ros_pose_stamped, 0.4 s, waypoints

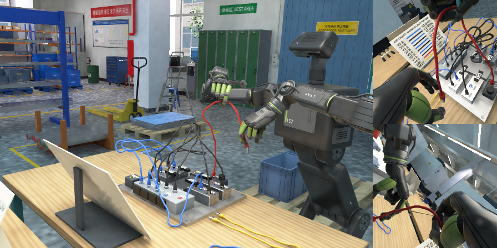R 442 -66 394, 43 43 -79, 29 76 57, 0, tips 16 40 106, 19 49 108, 7 45 63, -10 43 56, -22 42 51. L 379 32 280, -6 -25 -97, -97 23 0, 35, tips 15 -22 124, 24 -72 125, 6 -72 125, -10 -40 66, -21 -39 60. Base. Camera 1182 951 612, -49 -84 -23, -87 49 3
right_pose: {position: {x: 0.4415, y: -0.0661, z: 0.3941}, orientation: {x: 0.209, y: 0.923, z: 0.273, w: 0.171}}
right_gripper: {position: 0.0000}
right_thumb: {thumb_x: 0.0159, thumb_y: 0.0404, thumb_z: 0.1058}
right_index: {index_x: 0.0194, index_y: 0.0494, index_z: 0.1080}
right_middle: {middle_x: 0.0066, middle_y: 0.0452, middle_z: 0.0625}
right_ring: {ring_x: -0.0100, ring_y: 0.0432, ring_z: 0.0559}
right_little: {little_x: -0.0219, little_y: 0.0415, little_z: 0.0508}
left_pose: {position: {x: 0.3792, y: 0.0319, z: 0.2802}, orientation: {x: 0.615, y: -0.778, z: 0.080, w: 0.099}}
left_gripper: {position: 0.0354}
left_thumb: {thumb_x: 0.0148, thumb_y: -0.0216, thumb_z: 0.1242}
left_index: {index_x: 0.0237, index_y: -0.0720, index_z: 0.1253}
left_middle: {middle_x: 0.0060, middle_y: -0.0720, middle_z: 0.1249}
left_ring: {ring_x: -0.0100, ring_y: -0.0398, ring_z: 0.0661}
left_little: {little_x: -0.0210, little_y: -0.0393, little_z: 0.0596}
base: {forward: 0.0000, left: 0.0000, turn_left: 0.000}

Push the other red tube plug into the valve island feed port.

right_pose: {position: {x: 0.4415, y: -0.0661, z: 0.3943}, orientation: {x: 0.209, y: 0.924, z: 0.272, w: 0.171}}
right_thumb: {thumb_x: 0.0186, thumb_y: 0.0460, thumb_z: 0.1034}
right_index: {index_x: 0.0210, index_y: 0.0437, index_z: 0.1037}
right_middle: {middle_x: 0.0066, middle_y: 0.0444, middle_z: 0.0627}
right_ring: {ring_x: -0.0101, ring_y: 0.0435, ring_z: 0.0558}
right_little: {little_x: -0.0214, little_y: 0.0411, little_z: 0.0515}
left_pose: {position: {x: 0.3792, y: 0.0320, z: 0.2802}, orientation: {x: 0.615, y: -0.778, z: 0.080, w: 0.099}}
left_gripper: {position: 0.0353}
left_thumb: {thumb_x: 0.0149, thumb_y: -0.0216, thumb_z: 0.1242}
left_middle: {middle_x: 0.0057, middle_y: -0.0712, middle_z: 0.1256}
left_ring: {ring_x: -0.0101, ring_y: -0.0397, ring_z: 0.0661}
left_little: {little_x: -0.0213, little_y: -0.0393, little_z: 0.0590}
base: {forward: 0.0001, left: -0.0001, turn_left: 0.000}
